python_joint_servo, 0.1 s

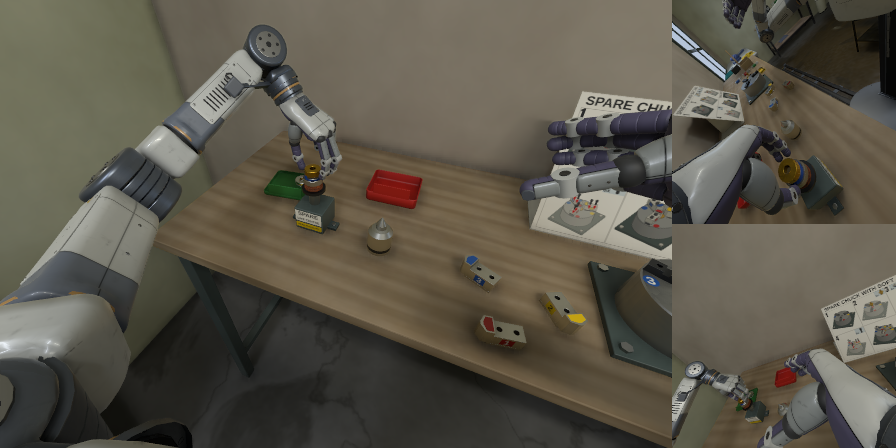R joints 75 42 -33 141 -118 85 -58, 421 -43 1183, 21 88 -42, 97 -22 1, 96, tips 15 -12 123, 21 106 124, 4 106 125, -13 107 122, -28 104 102. L joints 78 44 -50 64 105 -105 -71, 591 299 989, 0 0 -100, 11 99 0, 41, tips 15 -19 124, 24 -75 126, 7 -75 125, -10 -40 66, -22 -39 60. Torso joints 601. Camera 126 35 1319, 67 31 -68, 42 -91 0
right.servo_j([1.308, 0.733, -0.577, 2.469, -2.065, 1.476, -1.010])
right.gripper.move(0.096)
right.move_thumb(0.015, -0.012, 0.123)
right.move_index(0.021, 0.106, 0.124)
right.move_middle(0.004, 0.106, 0.125)
right.move_ring(-0.013, 0.107, 0.122)
right.move_little(-0.028, 0.104, 0.102)
left.servo_j([1.364, 0.762, -0.872, 1.122, 1.838, -1.834, -1.232])
left.gripper.move(0.041)
left.move_thumb(0.015, -0.019, 0.124)
left.move_index(0.024, -0.075, 0.126)
left.move_middle(0.007, -0.075, 0.125)
left.move_ring(-0.010, -0.040, 0.066)
left.move_little(-0.022, -0.039, 0.060)
torso.move(0.601)

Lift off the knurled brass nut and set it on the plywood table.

right.servo_j([1.309, 0.731, -0.578, 2.469, -2.065, 1.476, -1.009])
left.servo_j([1.372, 0.749, -0.876, 1.098, 1.839, -1.862, -1.272])
left.move_thumb(0.015, -0.018, 0.124)
left.move_middle(0.006, -0.076, 0.125)
left.move_ring(-0.010, -0.041, 0.066)
left.move_little(-0.021, -0.039, 0.060)
